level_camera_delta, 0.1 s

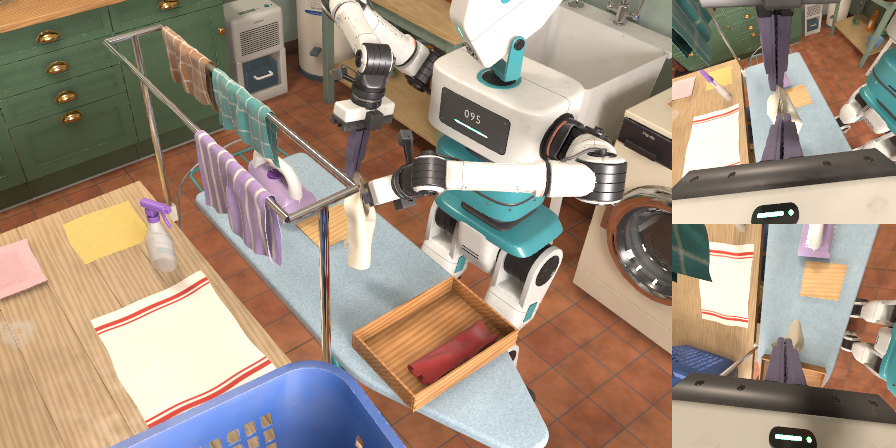R 29 910 1226, -17 98 -11, 80 20 57, 2. L 69 930 1160, -36 69 62, 89 5 46, 2. Base. Camera 2102, 0 66 76, 100 1 0

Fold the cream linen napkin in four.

R500500500500500500501 L505498496489496498501 B500500500
